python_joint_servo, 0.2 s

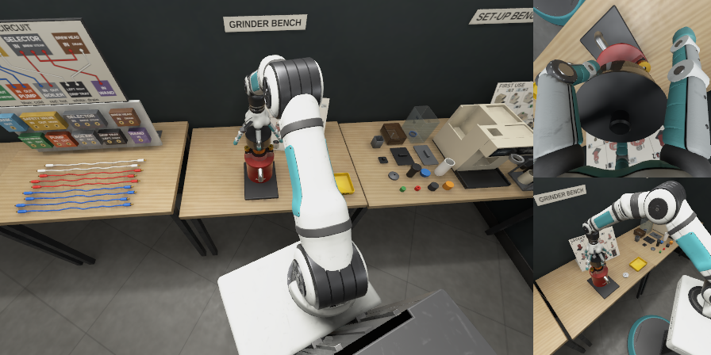R joints 10 48 78 0 54 10, 689 -110 281, -1 0 -100, 94 -35 -1, 105, tips 0 -63 146, 99 -32 140, 35 48 146, -35 48 146, -98 -32 141. Torso joints 831. Base. Camera 10 156 1007, 53 -24 -82, -41 -91 0
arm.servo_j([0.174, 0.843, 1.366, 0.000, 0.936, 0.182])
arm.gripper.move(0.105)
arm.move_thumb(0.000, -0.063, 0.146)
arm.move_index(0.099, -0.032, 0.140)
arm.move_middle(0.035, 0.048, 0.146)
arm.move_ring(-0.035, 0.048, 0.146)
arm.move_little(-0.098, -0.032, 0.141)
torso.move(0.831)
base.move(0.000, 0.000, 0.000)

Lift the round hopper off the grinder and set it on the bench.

arm.servo_j([0.174, 0.843, 1.368, 0.000, 0.934, 0.181])
arm.gripper.move(0.090)
arm.move_thumb(0.000, -0.038, 0.143)
arm.move_index(0.096, -0.031, 0.142)
arm.move_middle(0.021, 0.029, 0.143)
arm.move_ring(-0.021, 0.028, 0.143)
arm.move_little(-0.097, -0.031, 0.141)
